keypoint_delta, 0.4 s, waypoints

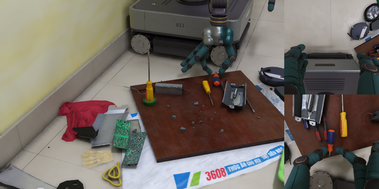R 347 885 1671, 0 99 -10, -100 0 5, 31, tips 0 -31 232, 37 160 210, 0 29 234, -37 161 209. L 684 625 1958, 0 100 0, -39 0 -92, 202, tips 0 120 232, 37 -117 234, 0 -117 234, -37 -117 234. Camera 963, -1 52 85, 100 3 0

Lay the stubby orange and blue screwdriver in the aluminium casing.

R502501499494501501503500502t500500500i500505495m500500500r500504496 L500500500500500500500500500
